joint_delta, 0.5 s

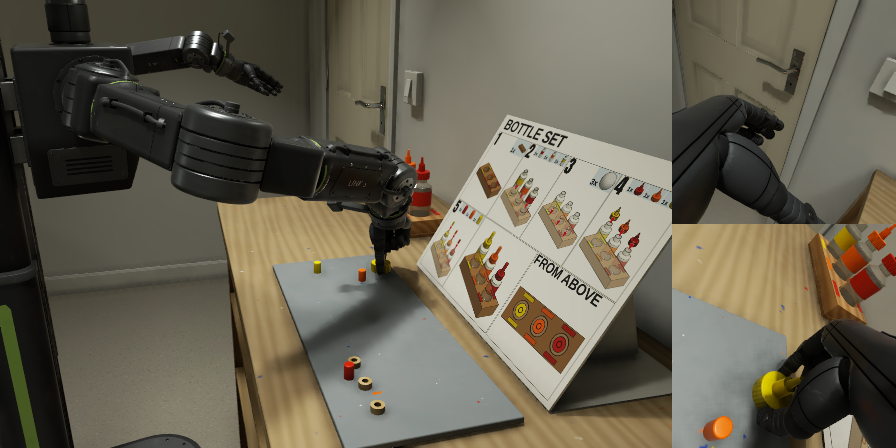R joints 75 78 -91 104 106 -43 -39, 472 -322 25, 0 0 -100, 60 80 0, 19, tips 13 17 104, 13 60 106, 6 37 62, -8 34 55, -18 33 50. L joints 107 90 -97 126 -124 50 -68, 522 330 254, 55 -57 -61, -72 -70 0, 81, tips 13 10 103, 18 -89 104, 3 -90 105, -11 -90 102, -24 -88 86. Torso joints 694. Base. Camera 3 -1088 406, 42 85 -33, 89 -45 0

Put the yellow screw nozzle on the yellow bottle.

R528503520515493461534483t501516497i502484496m500500495r500500497l501500497 L500501500500500499500500t500500500r500500500 B500500500
